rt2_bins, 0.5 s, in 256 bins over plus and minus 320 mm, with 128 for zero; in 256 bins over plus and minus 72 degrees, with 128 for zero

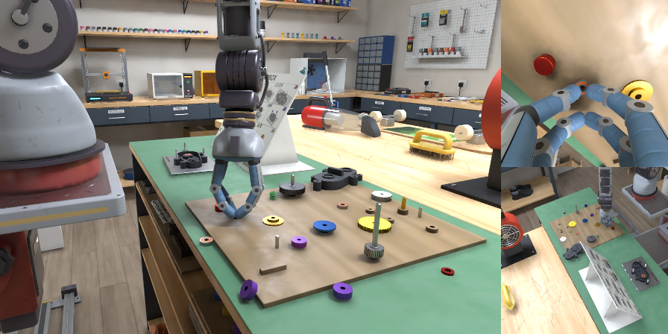R 521 18 32, -11 -18 -98, 86 -50 -1, 5, tips 19 -11 147, 18 10 147, -18 6 146, -18 -6 146. Base. Camera 288 -566 289, 39 88 -27, 91 -41 0

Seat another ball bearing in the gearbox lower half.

0 128 128 129 128 128 128 255 128 129 128 128 127 128 128 127 127 128 129 127 128 128 128
